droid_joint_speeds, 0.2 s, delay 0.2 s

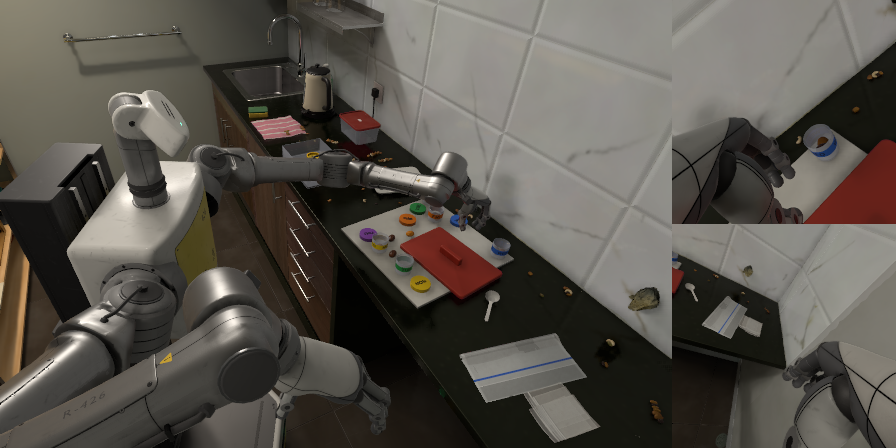R joints 76 122 -49 124 -73 70 -150, 402 -380 316, 0 0 -100, 100 0 0, 104, tips 9 -10 133, 25 112 135, 6 113 135, -11 113 131. L joints 62 44 -45 79 39 -83 61, 822 314 93, 1 0 -100, -93 -38 -1, 31, tips 15 -27 134, 26 -74 136, 7 -74 135, -11 -44 71. Torso joints 600. Base. Camera 390 -676 855, 3 79 -61, 100 0 4

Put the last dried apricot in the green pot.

[0.00, 0.00, 0.00, 0.00, 0.00, 0.00, 0.00, 0.00, 0.000, 0.000, 0.000, 0.000, 0.000, 0.000, 0.000, 0.000, 0.000, 0.000, 0.000, 0.000, -0.44, 0.45, 0.18, 0.90, 0.06, -0.24, 0.35, 0.70, 0.000, 0.000, 0.000, 0.000, 0.000, 0.000, 0.000, 0.000, 0.000, 0.000, 0.000, 0.000, 0.000, 0.000, 0.000, 0.00]
